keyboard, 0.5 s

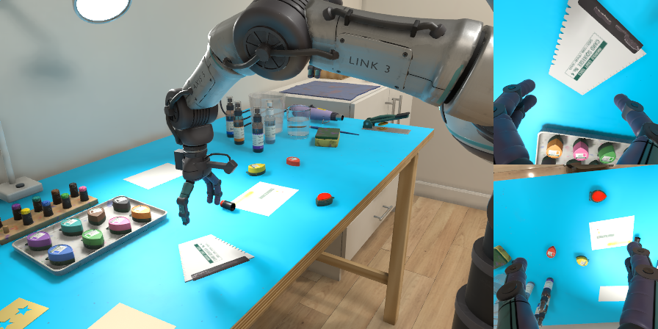R 155 118 833, 0 100 0, -59 0 -81, 83, tips 0 -50 96, 8 49 97, -8 49 97. L -86 305 600, 0 100 0, -48 0 -88, 67, tips 0 39 93, 8 -39 94, -8 -39 94. Camera 377, -1 36 93, 100 3 0

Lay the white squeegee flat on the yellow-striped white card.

L> a8 f25 w9 e24
